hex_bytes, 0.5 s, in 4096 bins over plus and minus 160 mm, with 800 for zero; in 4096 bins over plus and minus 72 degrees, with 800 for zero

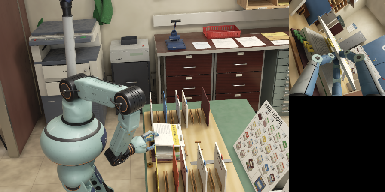R 8 956 1482, 81 1 59, 53 -45 -72, 1, tips 0 -6 145, 11 7 145, -5 2 145. Base. Camera 1058, -2 44 90, 100 5 0

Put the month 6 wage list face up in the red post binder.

7807C680681E7C9828FDB8006E98B19598CB8F56958BB91A800800800
